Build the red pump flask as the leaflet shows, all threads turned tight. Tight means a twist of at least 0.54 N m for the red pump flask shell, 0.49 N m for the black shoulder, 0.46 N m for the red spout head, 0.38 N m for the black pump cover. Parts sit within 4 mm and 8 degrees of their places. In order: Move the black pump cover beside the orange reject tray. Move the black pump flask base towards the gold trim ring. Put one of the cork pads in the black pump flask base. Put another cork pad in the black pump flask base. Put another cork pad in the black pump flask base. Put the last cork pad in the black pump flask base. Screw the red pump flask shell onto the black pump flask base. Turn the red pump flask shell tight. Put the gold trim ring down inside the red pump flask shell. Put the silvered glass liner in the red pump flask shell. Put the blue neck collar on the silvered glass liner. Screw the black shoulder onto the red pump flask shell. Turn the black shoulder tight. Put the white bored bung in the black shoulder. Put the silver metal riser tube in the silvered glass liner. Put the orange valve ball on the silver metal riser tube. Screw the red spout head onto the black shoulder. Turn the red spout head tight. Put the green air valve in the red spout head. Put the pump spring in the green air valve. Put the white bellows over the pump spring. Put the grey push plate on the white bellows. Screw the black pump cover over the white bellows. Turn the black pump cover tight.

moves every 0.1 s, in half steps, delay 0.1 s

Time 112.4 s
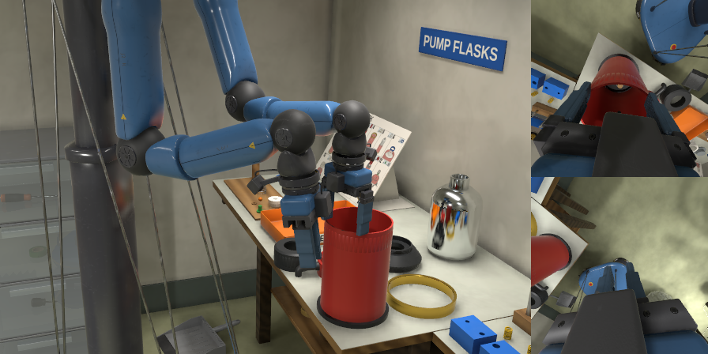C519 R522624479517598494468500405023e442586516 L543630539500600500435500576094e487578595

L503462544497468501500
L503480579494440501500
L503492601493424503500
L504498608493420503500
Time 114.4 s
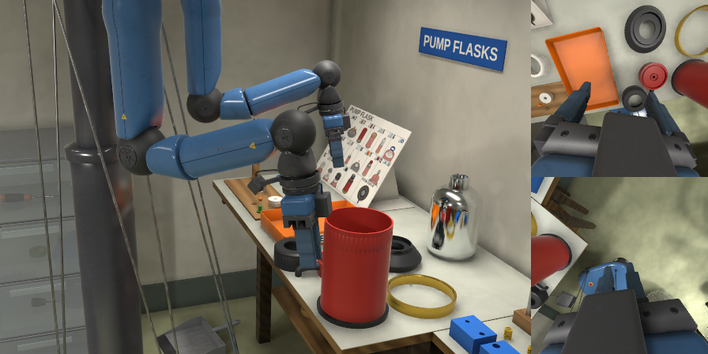C519 R522624479517598494468500405023e442586516 L548625629518598500498500400094e460586621

hold
B500500501
B503497508
B507493520
B512488535
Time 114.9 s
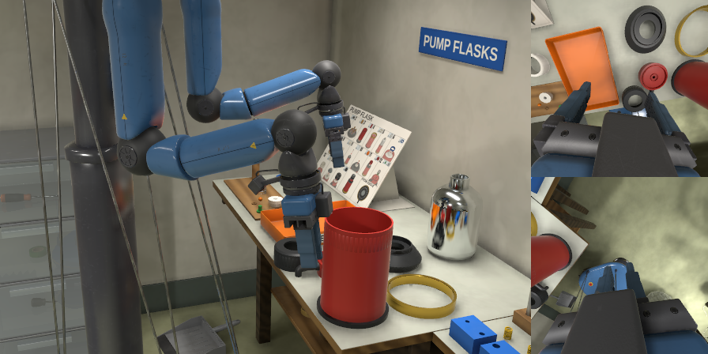C519 R523624480517598494470500405023e444586514 L547625630518598500500500400094e460586620

B517485549
B521481559
B524479566
B525478570
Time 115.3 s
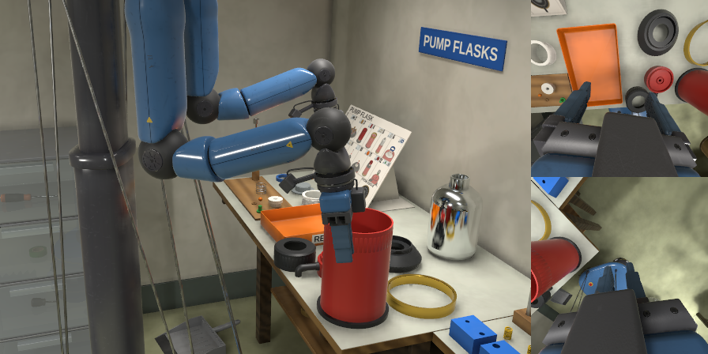C519 R543624486518598497485500401023e461586508 L543625638517598502515500401094e459586615

B525478572
B524479570
B522481564
B519483555
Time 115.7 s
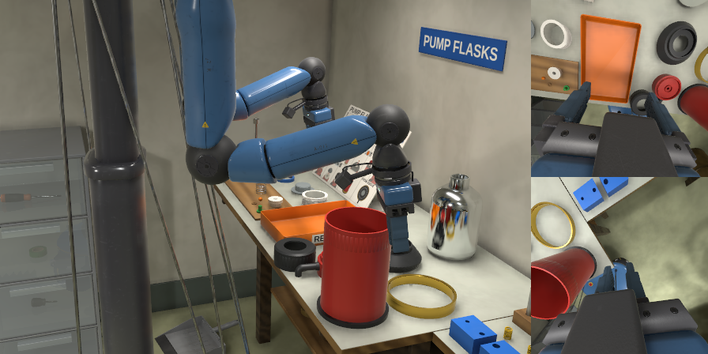C519 R569625501517598501507500400023e483586505 L536625650516598506536500407094e458586609

B515486544
B510490531
B505495517
hold
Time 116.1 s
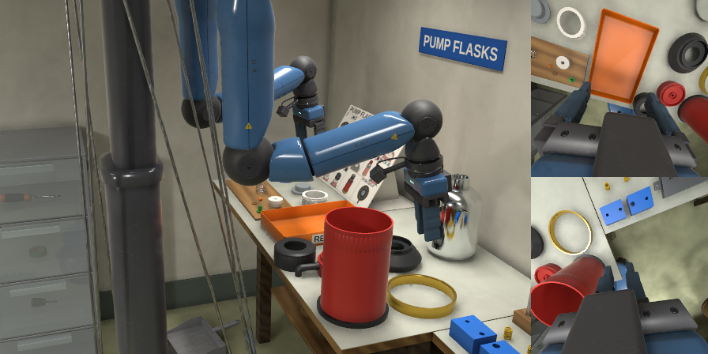C519 R582625512517599503519500402023e494586505 L532625655515598508548500412094e458586606

L494498501
hold
hold
hold
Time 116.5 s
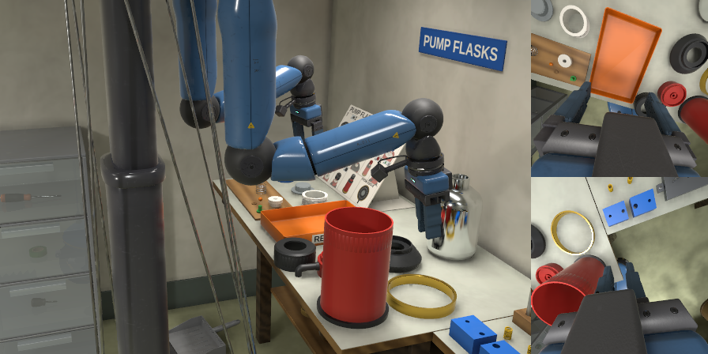C519 R581624512517598503519500402023e494586505 L530625656516598508547500412094e458586606

hold
R503518511499472502500
R501536524496444502503
R502550534495426504500
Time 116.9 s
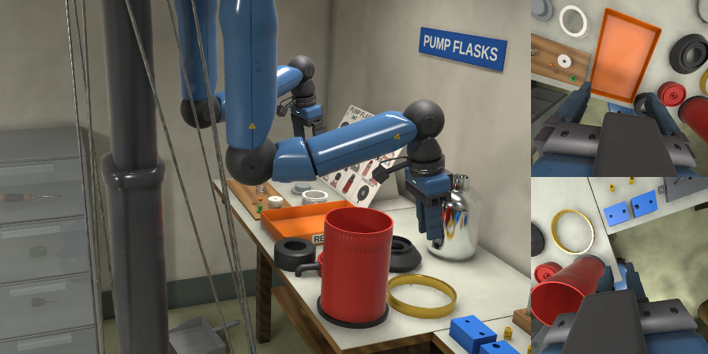C519 R582629514515599505539499408023e494586505 L531625656515598508547500412094e458586606

R505556538495416504500
R505558538497410505500
R505558538497410505500
R506558536495410504500
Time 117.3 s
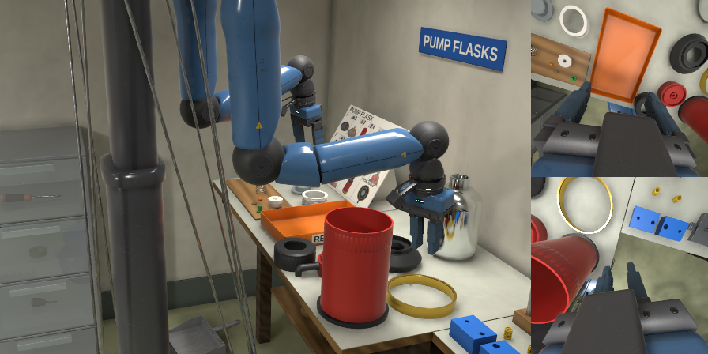C519 R583640522508599509583499444026e500586506 L531625656516598508547500412094e458586606

R504558535495410504500
R504558535494410501500
R506558536495410497503
R507558535496410495500
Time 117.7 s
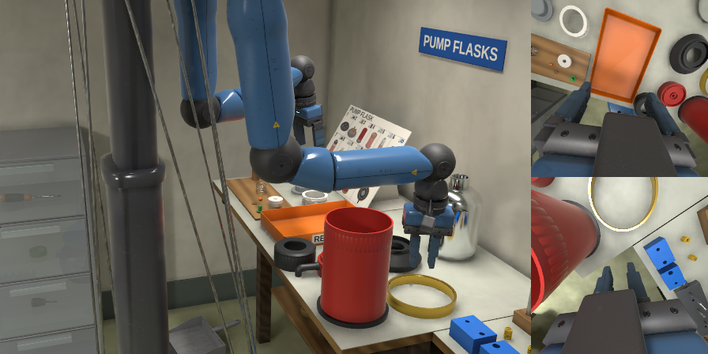C519 R584655531499600507599499517026e507585508 L531625656516598508547500412094e458586606

R507558535495410497500
R507558535495412497500
R508556533495414497500
R507548530496424495500
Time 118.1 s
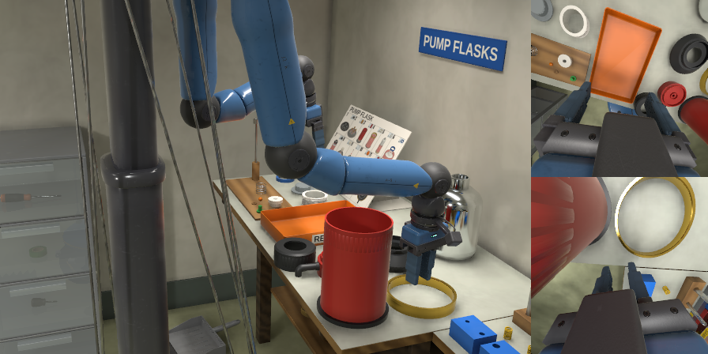C519 R585666538498600502572499569029e515583512 L531625656516598508547500412094e458586606

R506538525498440496500
R502520513498466499500
hold
hold
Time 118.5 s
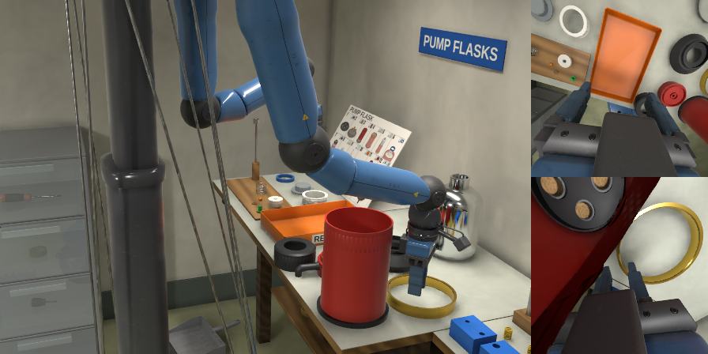C519 R586673542499600500542501591029e518582514 L531625656516598508547500412094e458586606

R501500498
hold
hold
hold
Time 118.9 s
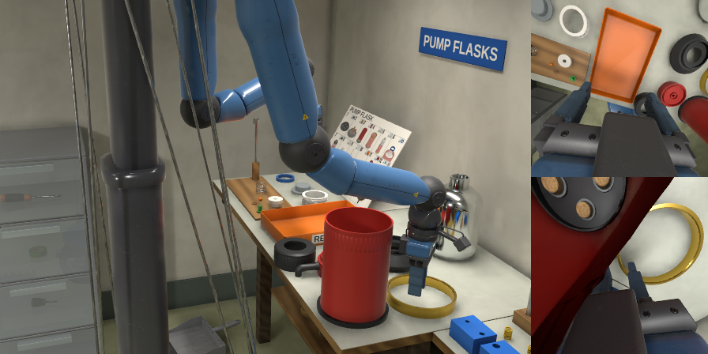C519 R586673542500600500543500590029e519582514 L531625656516598508547500412094e458586606

hold
R499498502
hold
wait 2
R497518501
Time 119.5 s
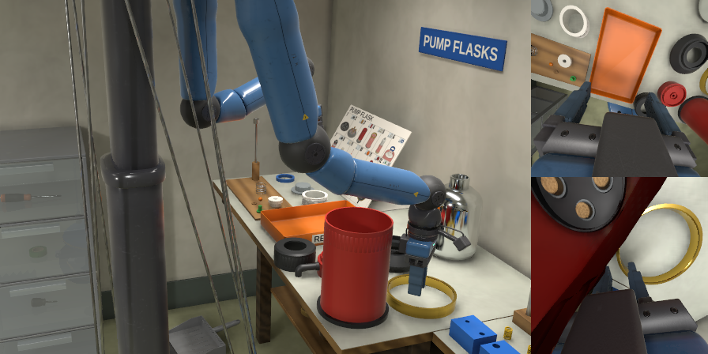C519 R586673542500600500543500590029e518582514 L531625656516598508547500412094e458586606

R497536501
R499542502
R500542500
R500538500
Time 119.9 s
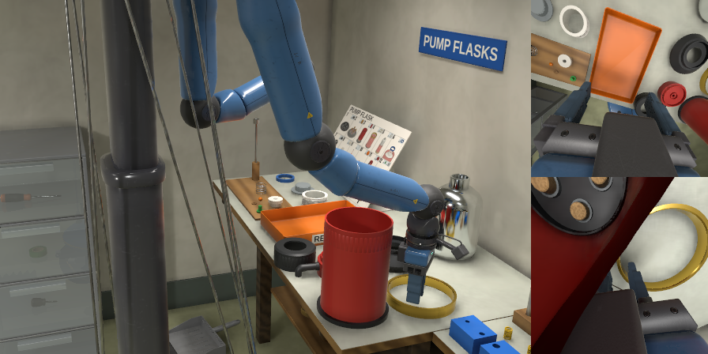C519 R586680542499600500543500590029e523581517 L531625656516598508547500412094e458586606

R498530499
R500516500
hold
hold
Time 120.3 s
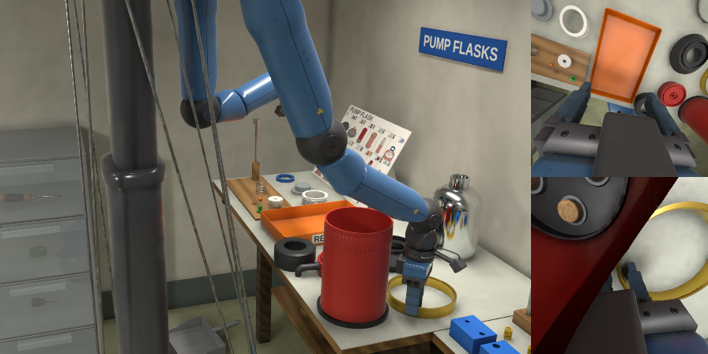C519 R586686542500600500543500590029e527579518 L531625656516598508547500412094e458586606

R498500499501500498470
hold
hold
hold
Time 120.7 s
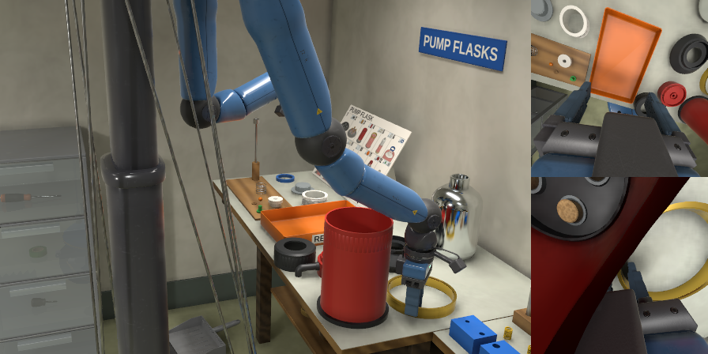C519 R586686542500600500543500590024e526580518 L531625656516598508547500412094e458586606

hold
hold
hold
hold
R502476501 L499478494500502500500
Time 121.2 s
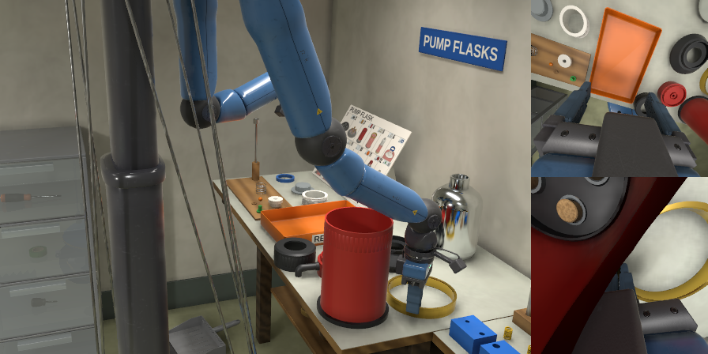C519 R586686542500600500543500590006e526580518 L531625656516598508547500412094e458586606

R503450502 L499460483501506498495
R508428503500496500500 L500478451503518492500
R513412506500494500500 L499508417503530488491
R519402507499494502500 L501522400502538485500
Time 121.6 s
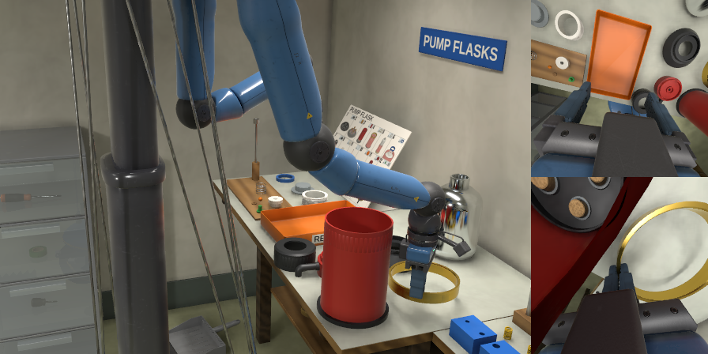C519 R588671543501600500541499591006e519582515 L531621645521597507536499407087e452585602

R521400508499494502500 L500526394502540485493
R524398510500494500500 L500528394502540485500
R526398511500494500500 L501528395502540485495
R526398511500494500500 L501528395501540484500
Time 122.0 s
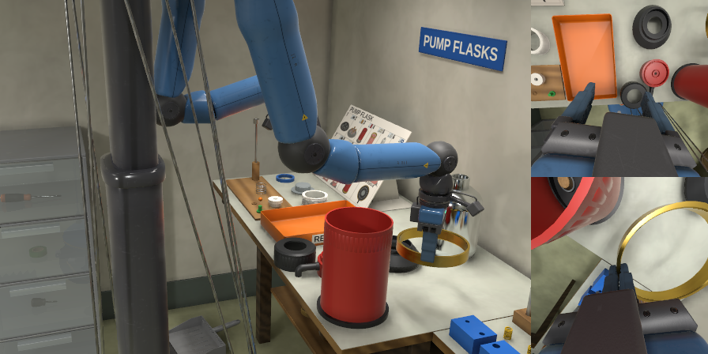C519 R593649545501600500536500593006e519582515 L531627622533594502506500400075e435582600

R523398509499492502500 L501528392499540483496
R511400505499492502500 L499526391496542483500
R496402500501492498500 L498526388495544485495
R462422489503492492500 L498526388492544486500
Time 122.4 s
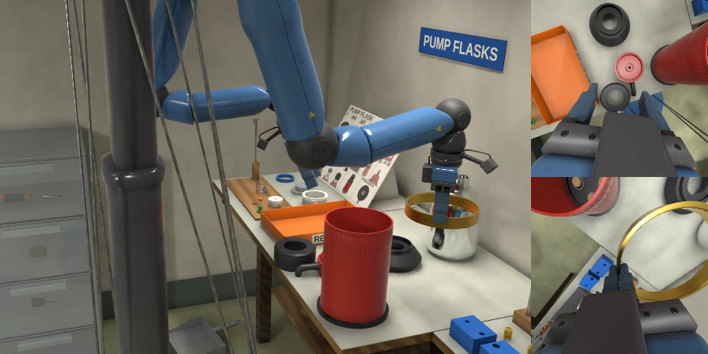C519 R595627546501600500531500595006e521581516 L531633599542590489475500403066e426579608

R430448476507492485500 L497528387492544486496
R412474467508494484500 L496526389492544486500
R404492464506494483500 L496524392492542486500
R403504463504494486500 L496520411493536489500
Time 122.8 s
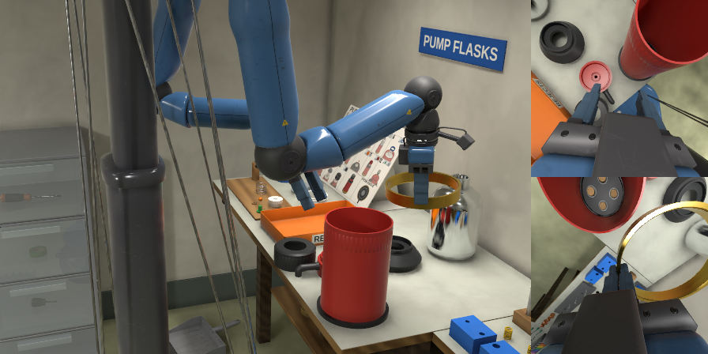C519 R578619540513599505525492596006e500586507 L531639575545584470446499416062e429580617

R404510464503494492500 L498516435495526492500
R403520466497492508500 L500508465496514495500
R403528466491490523500 L502502489498506499497
R421526472490492524500
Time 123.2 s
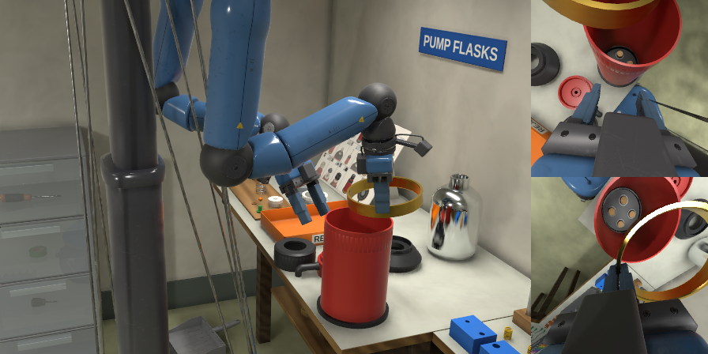C519 R554624531507600503519496598006e480584499 L530641566543582463435500424062e432581618

R442520480493496519500 L500500500500500500500
R469510490496498510500
hold
hold
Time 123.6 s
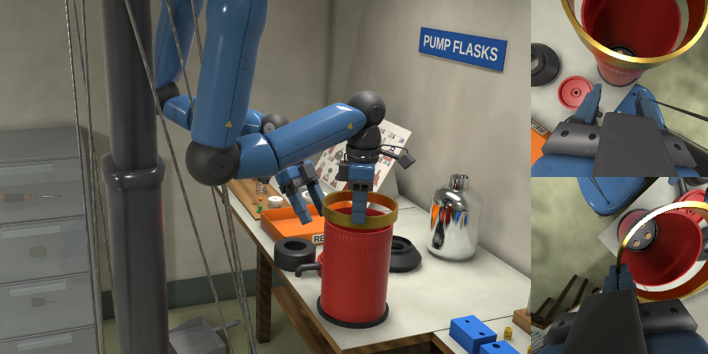C519 R549626529501600500517500598006e477583497 L530641566544582463435500424059e432581618

hold
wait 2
R501502498 L501500498
R500504496 L505500496
R499506494 L508500495
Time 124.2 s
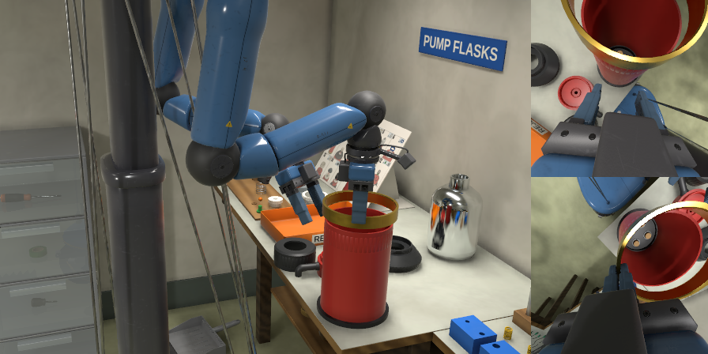C519 R549626529501600500518500598006e477583497 L531641566544582463435500424059e432581618

R499506497 L506500494
R498508499 L506498494
R499506502 L507498493
R500506500 L507500493
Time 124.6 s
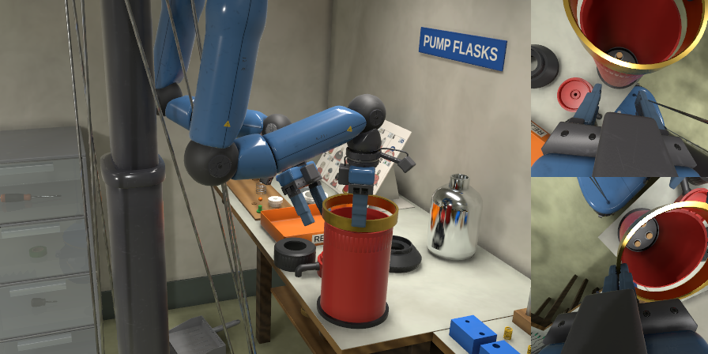C519 R549628528500600500518500598006e476583497 L532641565543582463435500424059e434581618

R500506500 L506500494
R500508500 L506498494
R500508500 L506500494
R500506500 L508500495
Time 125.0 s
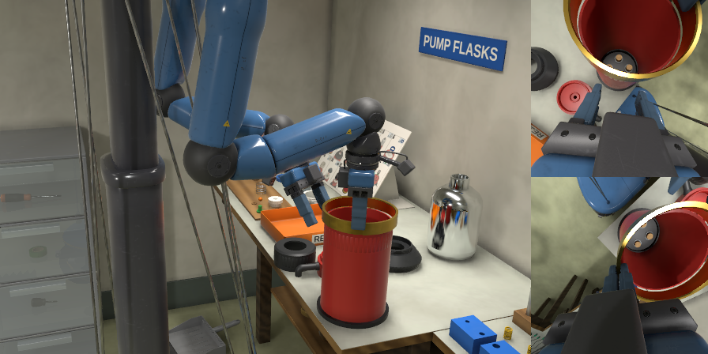C519 R549630528501600500518500598006e476583497 L534641563543582463435500424059e436582618

R500506500 L508498495
R500506500 L506498494
R500506500 L506500494
R500506500 L506500494
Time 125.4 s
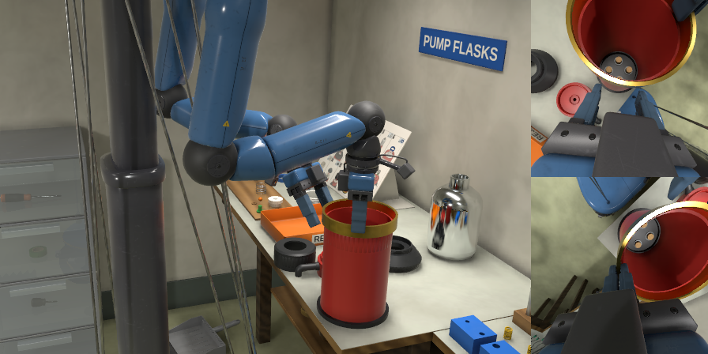C519 R549631528501600500518500598006e476583497 L535641562544582463435500424059e437582617

R498506499 L506500494
R498506499 L506500494
hold
hold
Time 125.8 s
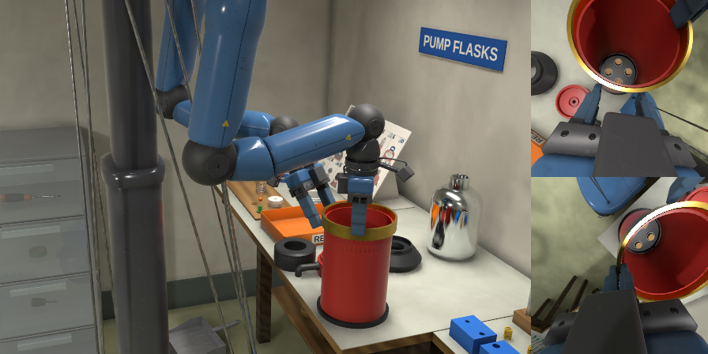C519 R549633528501600500518500598006e475583496 L536641561544582463435500424059e439583617

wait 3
L497498501
hold
hold
L500500500
hold
R500498500499500502513
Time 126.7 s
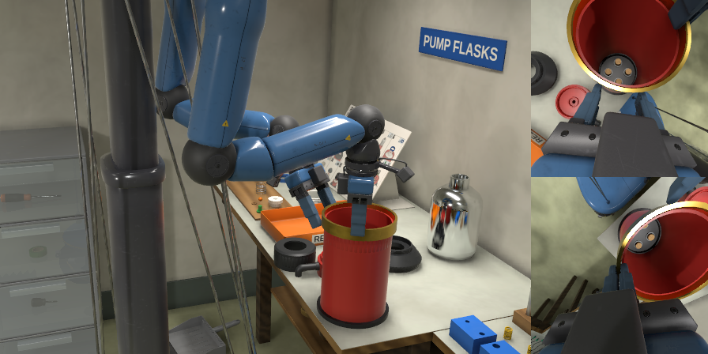C519 R549633528501600500518500598006e475583496 L536641561543582463435500424059e438583617

hold
R500500500500500500500
hold
R500496500
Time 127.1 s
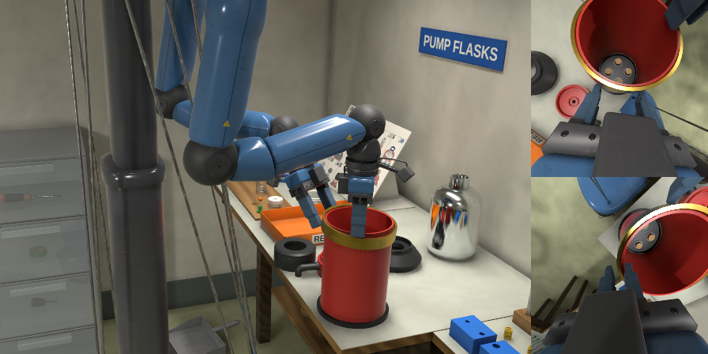C519 R549632528500600500518500598019e476583497 L536641561543582463435500424059e438583617

R500478500
R504460498503504499507
R523462489511524493500
R544474478520546491508
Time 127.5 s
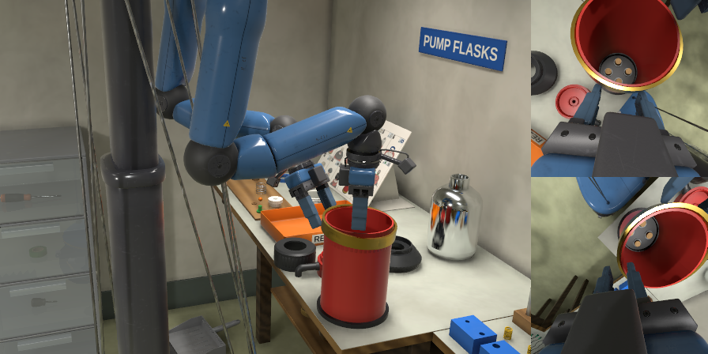C519 R552625527504600505530494595033e476583498 L536641561543582463435500424059e439583617

R556488466525560501500
R557504465527566514510
R538536476529564530500
R517564492531558541510
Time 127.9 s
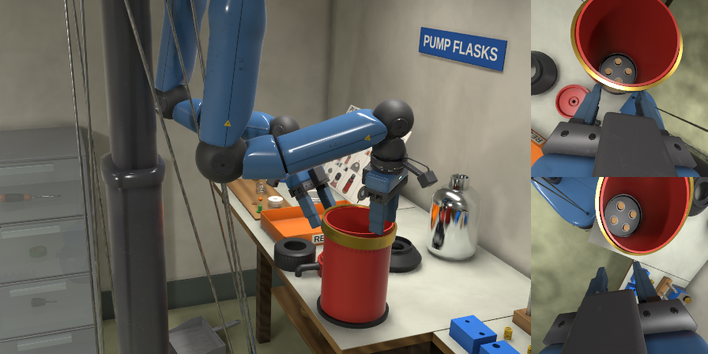C519 R562630521496596526572485568051e484585505 L536641561543582463435500424059e439583617

R503580502534552544500
R496584507532548543505
R496570507527540536500
R496550507519528526500
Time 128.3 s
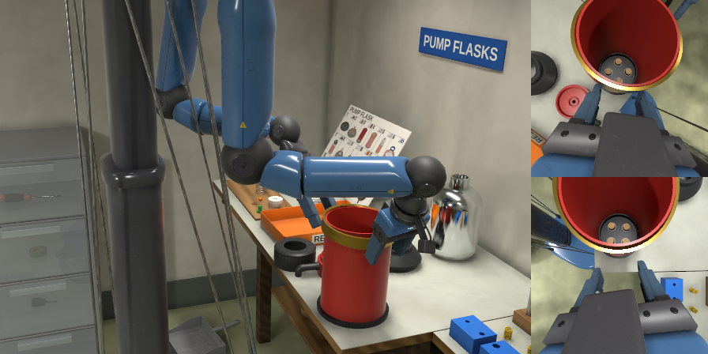C519 R562645522482585549592496540060e494586506 L536641561543582463435500424059e438583617

R493524515509514512500
R491502525
R489490529500500500500
R490488524
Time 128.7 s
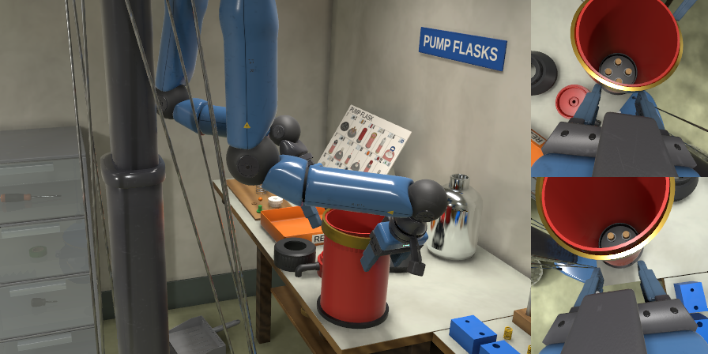C519 R560647527480582554594500534060e494586505 L536641561543582463435500424059e438583617

R493484515
R499478506
R501474503
R499478502
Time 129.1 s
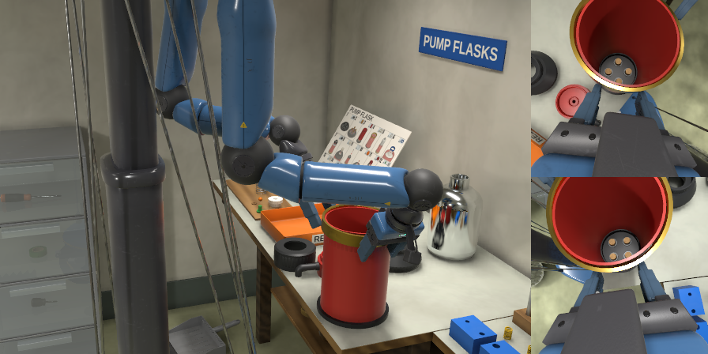C519 R559642529480582554594500534060e492586506 L536641561543582463435500424059e438583617

R497488501
hold
R499498502
hold
R500502500 L501502498
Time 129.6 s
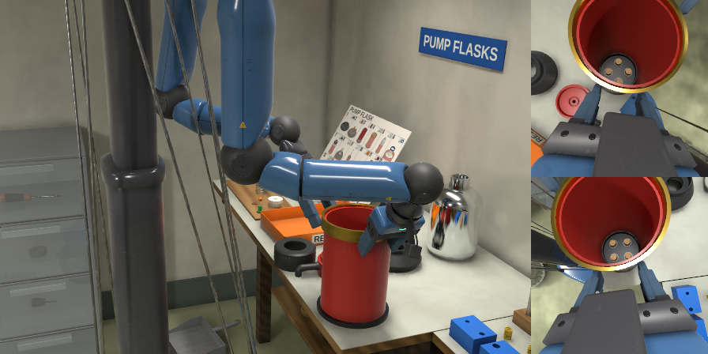C519 R559641529480582554594500534060e492586506 L536641562544582463436500424059e438583617

R500518500 L501518498
R499536502 L500536500
R499546502 L500544500
R499550502 L501550498
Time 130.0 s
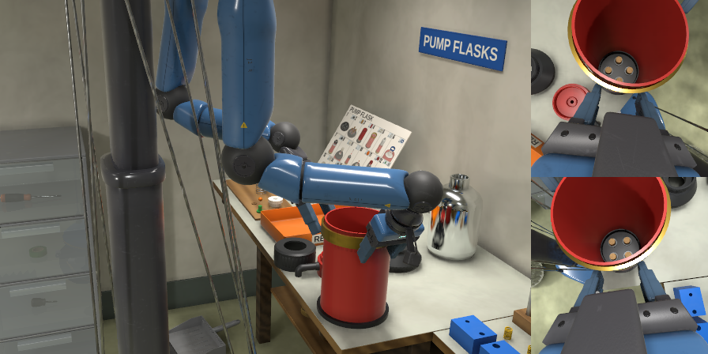C519 R559648529480582554594500534060e493586506 L536647562544582463435500424059e439583616

R498562499 L499562497
R497574501 L498572499
R499580502 L500576500
R500580500 L500578500
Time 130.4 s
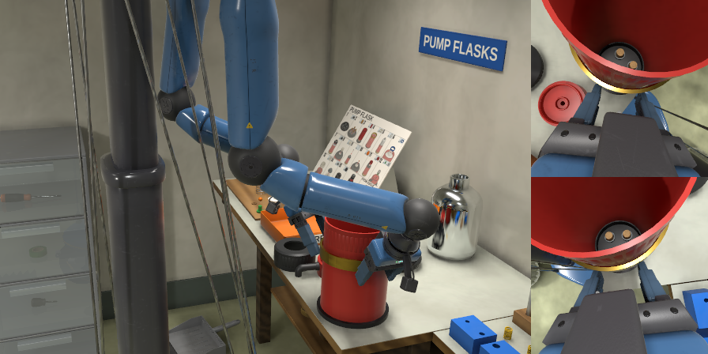C519 R559663529480582554594500534060e497586505 L536663561544582463435500424059e443584614

R498582499 L500580500
R500580500 L500576500
R500566500 L500564500
R500554500 L500552500500500500500
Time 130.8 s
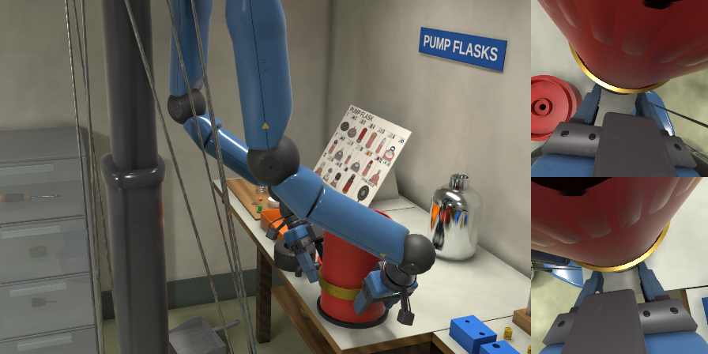C519 R559681529480582554594500534060e506585504 L536681561544582463435500424059e451585611

R498542499 L497542501
R499532497 L497532501
R501520494 L495520504
R504508490 L491508506
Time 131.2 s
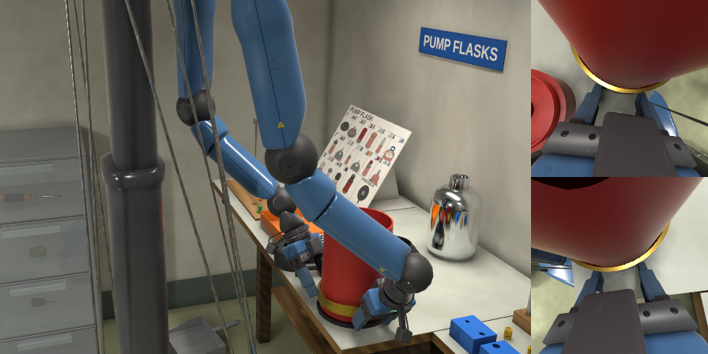C519 R559687528480582554594500534060e513584503 L536686562544582463435500424059e456586609

R505502489 L489504510
R504500490 L490500508
R501498494
hold
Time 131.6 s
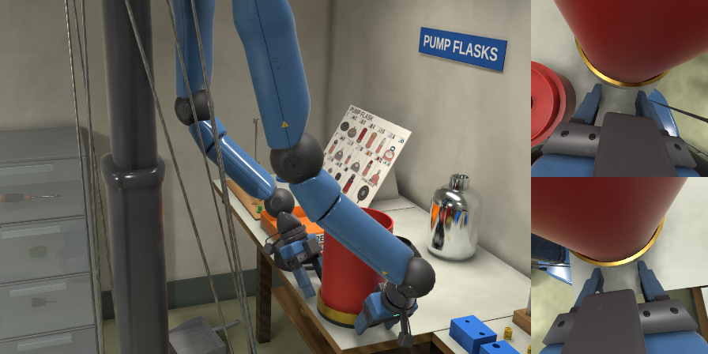C519 R560687526480582554594500534060e514584503 L534687563544582463435500424059e454585609

R501500498 L500500500
hold
hold
R500474500 L499476502
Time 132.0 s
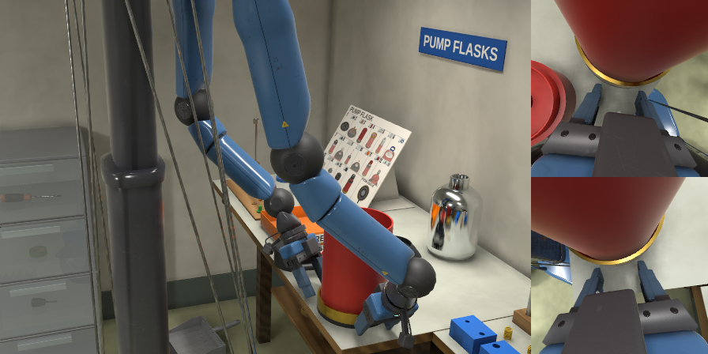C519 R560687526480582554594500534060e515584503 L534686563544582463435500424059e454585609

R502446501498504499500 L501450506500498500500
R508430498496520500500 L508440521500494500500
R517422492490540501500 L518440539500488500503
R530414486485564502500 L529444563500480500500
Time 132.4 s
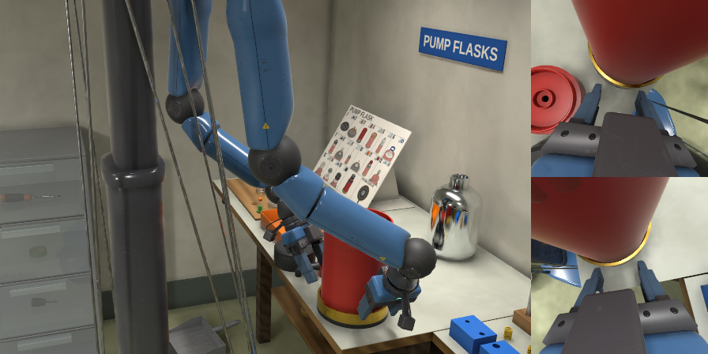C519 R563671525492585552599502513060e500586505 L537674569546582466441500420059e446584612

R540410480480582502500 L538448580502474501505
R542408477477590502500 L542450587501472503500
R544408475479590503500 L543450590501472503507
R542406474482590510500 L542450592502472501500
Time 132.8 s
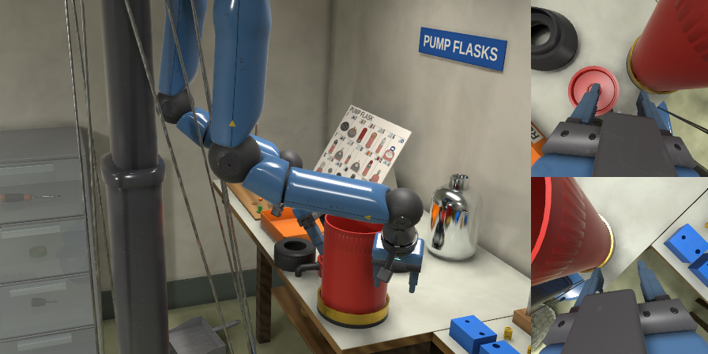C519 R571653520516592536590501457060e483585506 L544664586550583474456499410066e442584609

R537404474483590516500 L541450589502472501500
R536404473486590519500 L543450590502472501500
R535408474487588518500 L543450590502472501504
R529422480489574514500 L543450590502472501500
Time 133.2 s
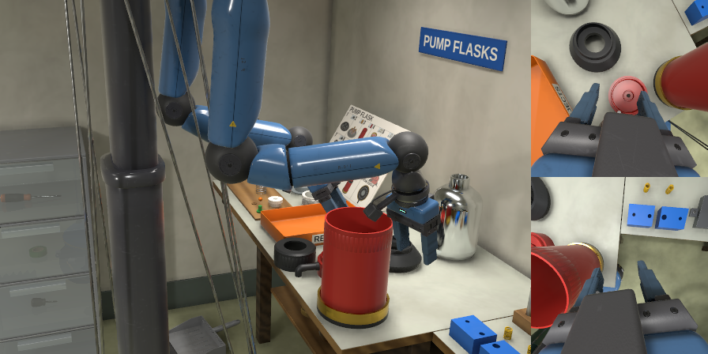C519 R579632514521597512543502410060e488585505 L553653606553584486475499403070e445584605

R521442485493556512500 L543450590502472501500
R510468492496530507500 L542452592502472501500
R502490497498510503500 L541456594502472501503
L541458594501476503500
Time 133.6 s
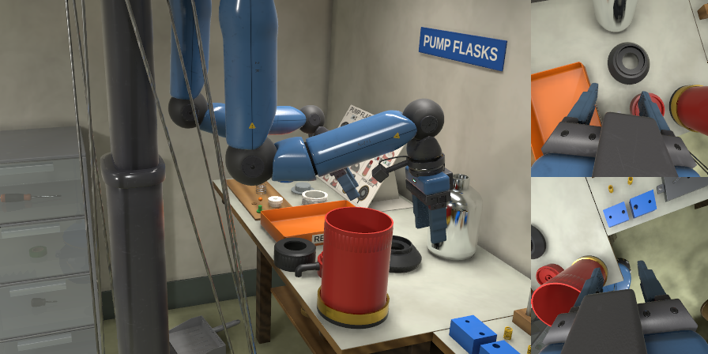C519 R582625512517598503518500402060e494586505 L562642626554584497496499400073e454585605

R500500500 L542462592501480503500
L542466592501484503500
L543470595501486503504
L543472597502486501500
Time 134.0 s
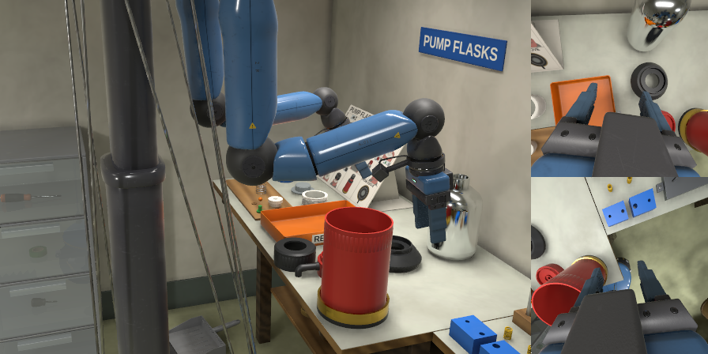C519 R582625512517599503518500402060e494586505 L572634649552585505510499401077e468585611

L542474596502486501500
L541472594501486503500
L543472595501486503504
L542472596500486500500
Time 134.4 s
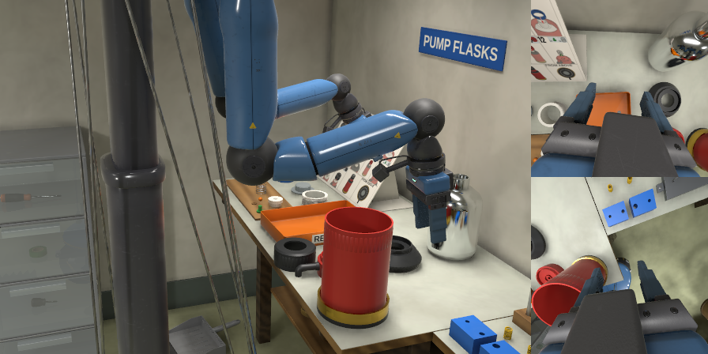C519 R582625512517599503518500402060e494586505 L581628670550586510521500402081e482582621

L542472596500486500500
L541472594501484503500
L540474591501486503503
L532478574502488501500
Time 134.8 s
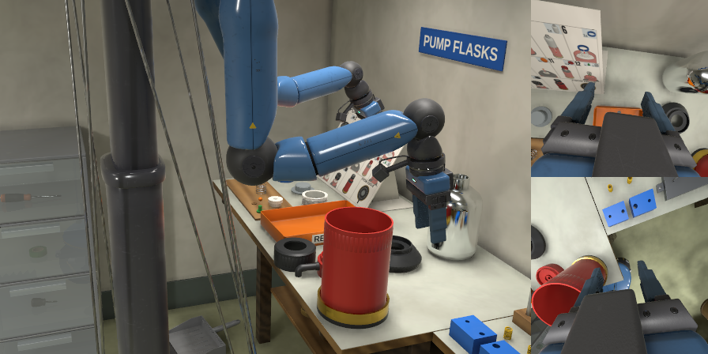C519 R582625512517599503518500402060e494586505 L589623689548586515530500405084e496574633

L521484553500492500500
L511490528500496500500
hold
hold
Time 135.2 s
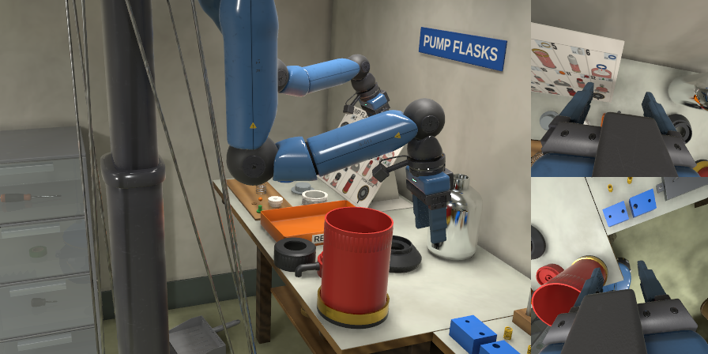C519 R582625512517599503518500402060e494586505 L592621696547587517533500406084e501569638

hold
hold
hold
B499502497
B497507490
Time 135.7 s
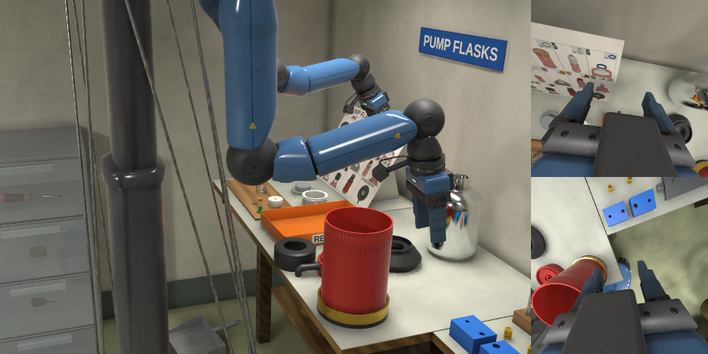C519 R582625512517599503518500402060e494586505 L593621696547587517533500406084e501570638

B495513478
B492520466
B490527456
B488533448
